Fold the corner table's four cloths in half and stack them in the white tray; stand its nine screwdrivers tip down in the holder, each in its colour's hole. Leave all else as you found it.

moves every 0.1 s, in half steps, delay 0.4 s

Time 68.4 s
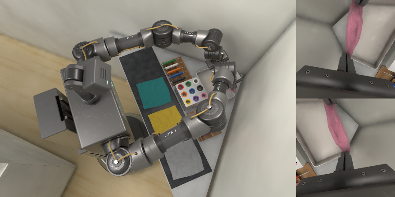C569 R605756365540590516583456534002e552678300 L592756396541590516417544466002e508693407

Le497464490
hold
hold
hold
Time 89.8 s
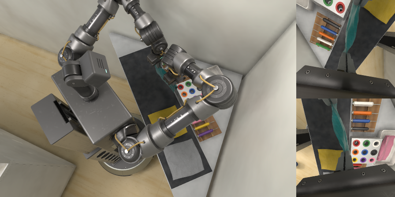C569 R524741360500600500582500558002e554653309 L505741388500600500418500443002e466652432

L497500504 B500500474
hold
R498500505 L498500505
hold
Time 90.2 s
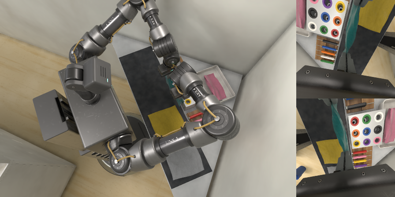C569 R532741340500600500591500542002e551653285 L518741371500600500409500459002e488652422

hold
hold
hold
hold
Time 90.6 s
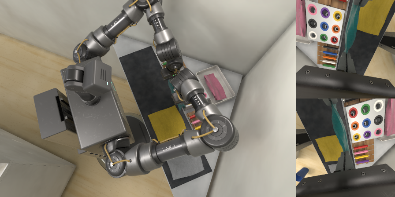C569 R533741336500600501593500537002e549653279 L520741367500600500407500463002e493652419

hold
hold
R503500501 L503500501
R513500504501500497500e494488501 L514500506501500497500
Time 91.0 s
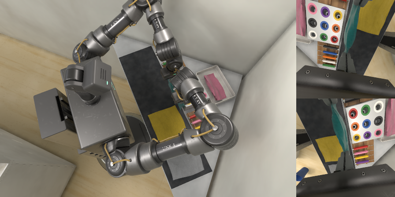C569 R532741336500600500593500537002e549653280 L520741367500600500407500463002e493652419

R530500512502500495500e487478505 L530500512502500495500
R551498521504500491500e490484507 L550500520504500491500
R565500528505500488500e496496509 L564500526505500488500
R573500528504500487500 L573500528505500488500
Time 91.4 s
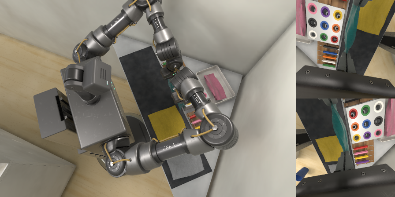C569 R533741336500600500593500537002e549653280 L520741367500600500407500463002e493652419

R573500528504500487500 L573502530504500487500
R573500528504500487500 L573500530504500487500
R573500528504500487500 L571500529504500487500
R573500528504500487500 L571500529506500486500
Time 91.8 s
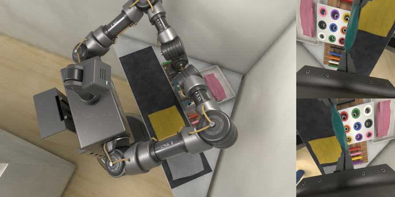C569 R542741340506600503593494537002e548650281 L530741371506600502407506463002e494653418

R573500528507500487500 L573500528506500486500e510504484
R573500528506500486500 L573500528506500486500e511506481
R573500528506500486500 L573500528506500486500e512510483
R568502528506500486500 L569504530506498486500e512514485
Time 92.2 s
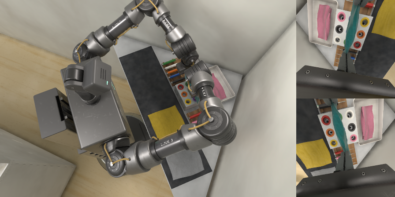C569 R557741346514599505592485537002e548652284 L545741377514599505408515464002e495655416

R566506529506500486500 L568506528504498487500
R563510527504500487500 L563510527505500488500
R559512524504500489500 L559512524504500489500
R555516524504500491500 L556516523504500489500
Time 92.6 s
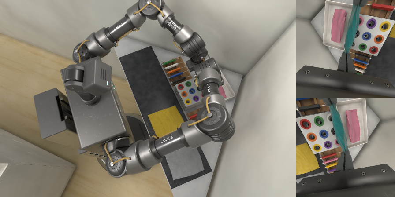C569 R573742352523597509590475536002e548655288 L560742383523597509410525465002e498656413

R555520524505500488500 L555520524504500489500
R555522524505500488500 L555522524505500488500
R552522523505500488500 L552522523505500488500
R547524519504500489500 L546524520505500488500
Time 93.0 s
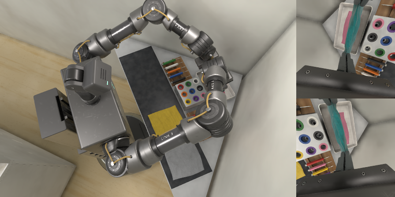C569 R586743358532594513587466535002e548659293 L574743389531594513413534465002e501661409

R538526517503500492500 L538528517504500491500
R526532512 L526532512502500495500
R514534506 L514534506
R506530504 L506528504
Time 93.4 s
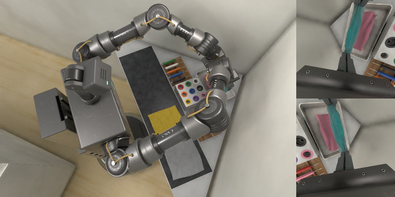C569 R598748363539591516584458534002e549666297 L586748394538591515415541466002e504667406

R503520501 L503520501
R500510500 L502510499
hold
hold
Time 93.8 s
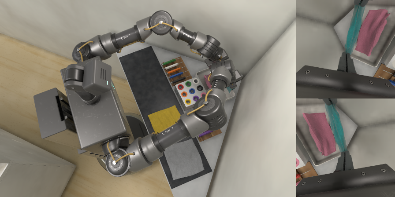C569 R604754365542589517583455534002e549673301 L592754396542589517417545467002e507674405

hold
hold
hold
hold
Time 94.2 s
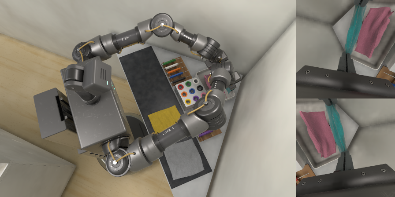C569 R605757366542589517583455534002e549675302 L592757397542589517417545467002e508676404

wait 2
R500506500 L498506501
R500512500 L498512501e503502496
R499520498 L497520499499500503500
R497524499499500503500 L497524499
R494526496 L494526496499500503500
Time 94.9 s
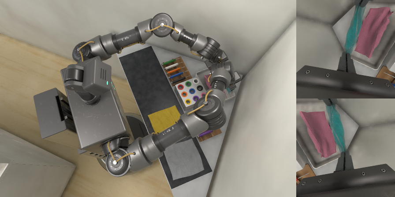C569 R604757366542589517583455534002e549675302 L592757397542589517417545467002e507676404

R488524495498500505500 L489524496498500505500
R483522493496500506500 L483522493496500506500
R480520492497500508500 L479520490497500508500
R478520491497500508500e500500500 L478518491497500508500
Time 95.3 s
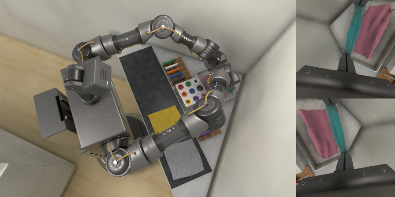C569 R604762365541590516583456534002e550678302 L592762396541590516417544467002e508678404

R479518490497500508500 L479518490497500508500
R479518490497500508500 L479520493497500508500
R478520491496502509500 L478520491496500509500
R478520491496500509500 L478520491496500509500
